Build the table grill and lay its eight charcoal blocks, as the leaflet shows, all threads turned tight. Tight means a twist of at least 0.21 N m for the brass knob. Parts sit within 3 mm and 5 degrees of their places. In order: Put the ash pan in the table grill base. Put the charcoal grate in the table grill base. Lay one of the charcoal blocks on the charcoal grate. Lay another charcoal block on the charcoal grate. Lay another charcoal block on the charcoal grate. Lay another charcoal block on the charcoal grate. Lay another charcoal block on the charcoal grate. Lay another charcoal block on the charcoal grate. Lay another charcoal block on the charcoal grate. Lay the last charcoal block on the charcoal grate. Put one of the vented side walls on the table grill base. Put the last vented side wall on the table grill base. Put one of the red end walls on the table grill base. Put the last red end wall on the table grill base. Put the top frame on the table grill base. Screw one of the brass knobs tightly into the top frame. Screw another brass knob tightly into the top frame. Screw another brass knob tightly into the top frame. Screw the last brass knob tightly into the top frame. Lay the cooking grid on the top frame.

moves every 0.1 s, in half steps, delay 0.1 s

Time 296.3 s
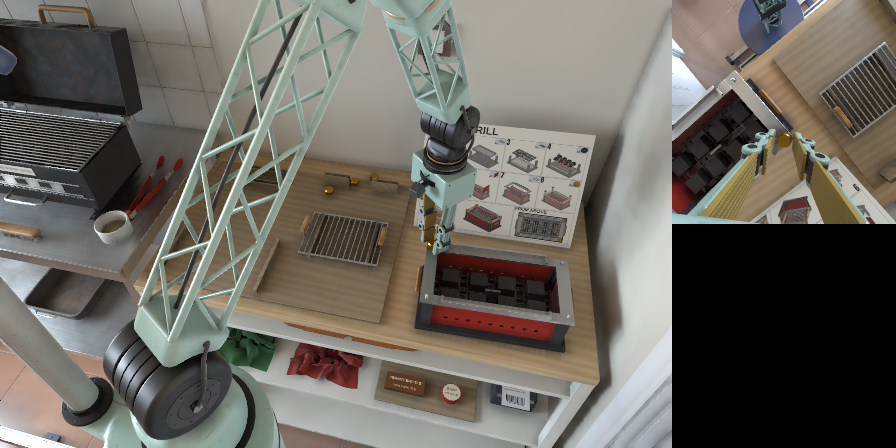C546 R547726454500600499452500588035e503541412

hold
hold
hold
hold
hold
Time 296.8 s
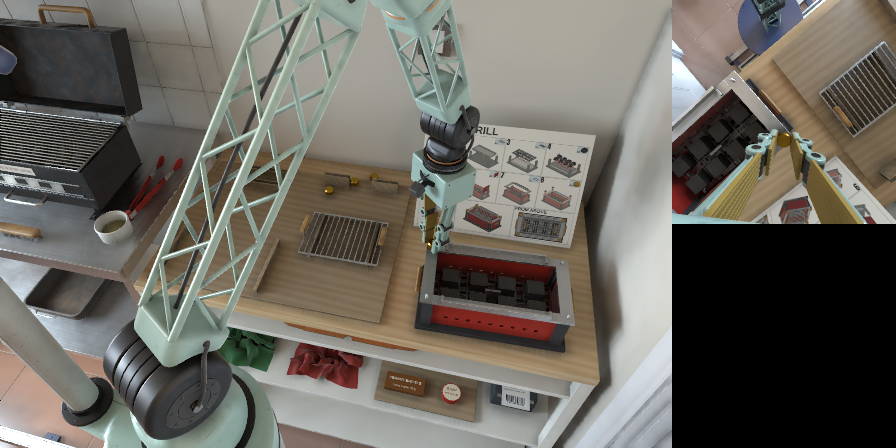C546 R547726454500600499453500588026e503541412

R500500498500534500500
R500500498500568500500
R500500498500582500500
R500500498500584500500
R500500498500584500500
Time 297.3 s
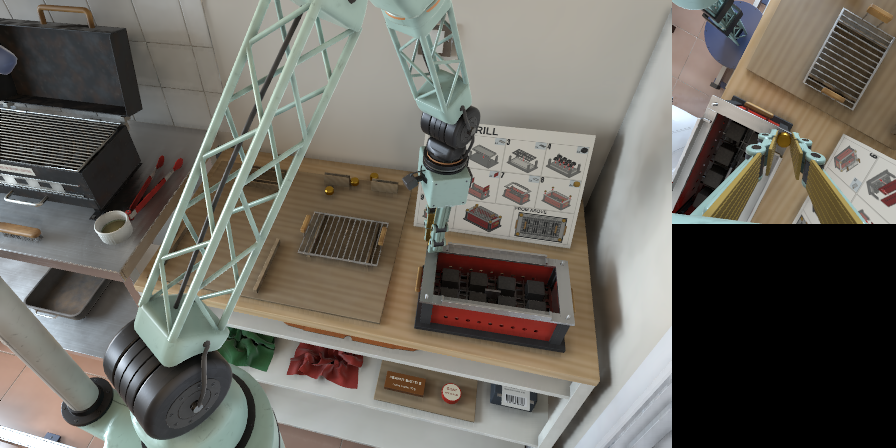C546 R547726454500600500499500600025e503541412

R500500498500584500500
R500500498500584500500
R500500498500584500500
R500500498500584500500
R500500498500582500500
